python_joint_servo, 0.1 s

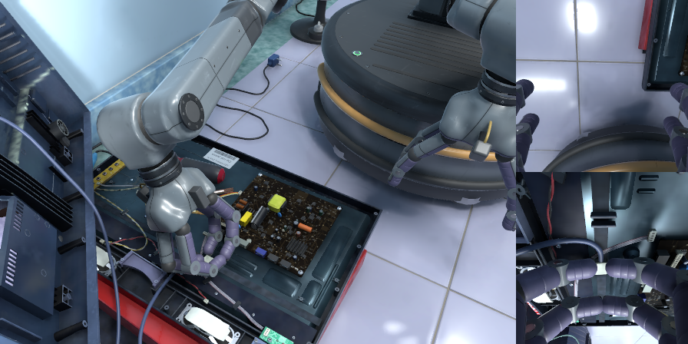R joints 26 21 -24 70 55 -82 -170, 663 -199 82, -1 45 -89, -100 -2 0, 7, tips 23 -13 156, 22 13 157, -22 8 157, -22 -7 156. L joints -10 2 -30 123 -3 -113 118, 421 96 203, 0 0 -100, 0 -100 0, 151, tips 22 88 176, 22 -88 176, -22 -88 176, -22 88 176. Torso joints 74. Camera 975 55 666, -63 -36 -69, -51 86 2
right.servo_j([0.445, 0.366, -0.426, 1.224, 0.956, -1.432, -2.959])
right.gripper.move(0.007)
right.move_thumb(0.023, -0.013, 0.156)
right.move_index(0.022, 0.013, 0.157)
right.move_middle(-0.022, 0.008, 0.157)
right.move_ring(-0.022, -0.007, 0.156)
left.servo_j([-0.174, 0.036, -0.522, 2.144, -0.060, -1.975, 2.067])
left.gripper.move(0.151)
left.move_thumb(0.022, 0.088, 0.176)
left.move_index(0.022, -0.088, 0.176)
left.move_middle(-0.022, -0.088, 0.176)
left.move_ring(-0.022, 0.088, 0.176)
torso.move(0.074)

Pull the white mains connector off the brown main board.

right.servo_j([0.447, 0.363, -0.427, 1.215, 0.957, -1.429, -2.964])
right.gripper.move(0.013)
right.move_thumb(0.023, -0.017, 0.156)
right.move_index(0.022, 0.016, 0.157)
right.move_middle(-0.022, 0.010, 0.156)
right.move_ring(-0.022, -0.010, 0.156)
